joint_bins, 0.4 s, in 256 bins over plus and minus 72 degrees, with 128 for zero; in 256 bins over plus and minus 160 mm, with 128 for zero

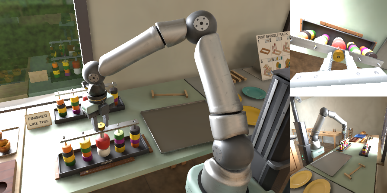R joints 94 34 67 108 -35 62 -126, 376 -323 163, 0 0 -100, -93 -38 0, 34. Torso joints 470. Base. Camera 467 358 718, -31 -79 -53, -93 36 1

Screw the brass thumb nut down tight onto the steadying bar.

126 126 125 128 131 127 138 62 128 128 128 128
